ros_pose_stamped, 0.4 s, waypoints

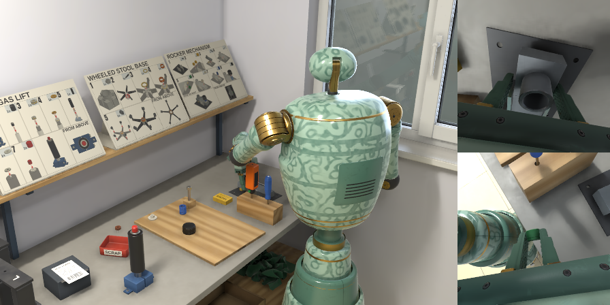R 249 -15 109, -10 52 -85, 98 17 -1, 20. L 513 112 34, -20 -9 -98, 36 -93 1, 66. Base. Camera -1556 1062 1164, 85 -35 -39, -38 -93 0
right_pose: {position: {x: 0.2492, y: -0.0146, z: 0.1087}, orientation: {x: -0.618, y: -0.736, z: -0.176, w: 0.214}}
right_gripper: {position: 0.0204}
left_pose: {position: {x: 0.5127, y: 0.1117, z: 0.0335}, orientation: {x: 0.977, y: 0.181, z: -0.108, w: 0.027}}
left_gripper: {position: 0.0657}
base: {forward: 0.0000, left: 0.0000, turn_left: 0.000}

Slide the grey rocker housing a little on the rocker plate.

right_pose: {position: {x: 0.2494, y: -0.0150, z: 0.1086}, orientation: {x: -0.618, y: -0.736, z: -0.176, w: 0.214}}
right_gripper: {position: 0.0096}
left_pose: {position: {x: 0.5119, y: 0.1111, z: 0.0339}, orientation: {x: 0.977, y: 0.181, z: -0.109, w: 0.027}}
left_gripper: {position: 0.0397}
base: {forward: 0.0001, left: -0.0001, turn_left: 0.000}
